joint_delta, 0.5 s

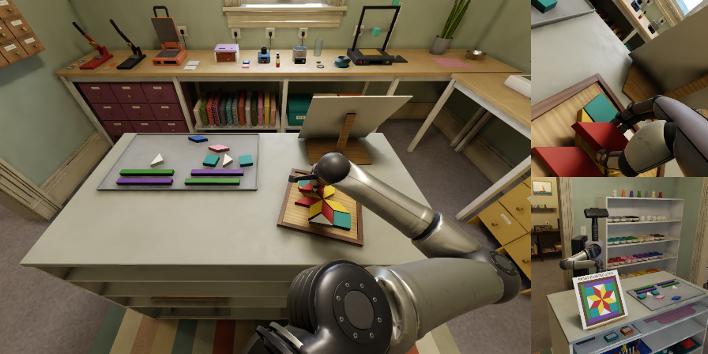R joints 107 134 78 134 49 80 -119, 252 -487 59, 1 0 -100, 49 -87 0, 30, tips 13 19 104, 20 61 106, 5 61 105, -8 36 46. Torso joints 783. Base. Head -50 47. Camera 99 -67 555, 44 -52 -73, -77 -64 0

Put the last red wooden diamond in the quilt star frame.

R500494498501498504506485t501514497i499493499m500493498r500500500 B463478444
